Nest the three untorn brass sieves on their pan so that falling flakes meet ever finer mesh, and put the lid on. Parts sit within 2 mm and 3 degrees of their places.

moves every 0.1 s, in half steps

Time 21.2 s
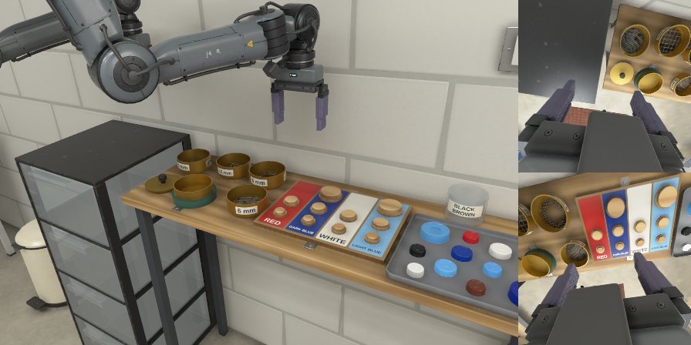C527 R518580465500600500585500447094e442533416 L412566530500600500585500447094e339532481

hold
B500497500
B500489500
B500477500
B500466500
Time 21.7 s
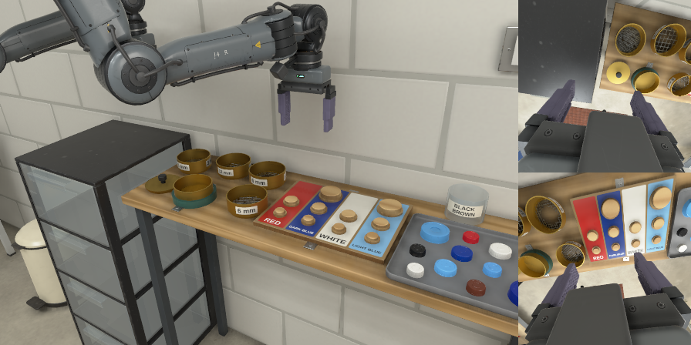C527 R523580462500600500585500447094e446533413 L417566527500600500585500447094e343532478

B500456499
B500448499
B500442500
B500437500
B500435499
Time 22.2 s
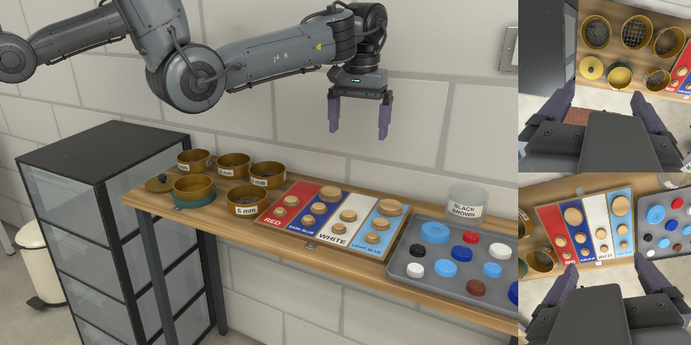C527 R549580445500600500585500447094e471533398 L444566511500600500585500447094e368532463

B500435499
B500437499
B500440500
B500446500
B500454500
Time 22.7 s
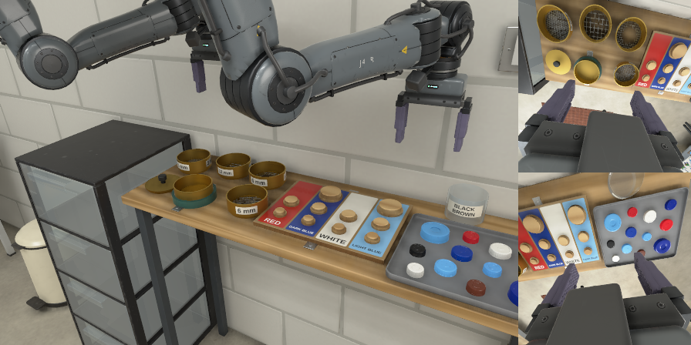C527 R577579427500600500585500447094e499533380 L472566493500600500585500447094e397532445

B500462499
B500472499
B500483500
hold
hold
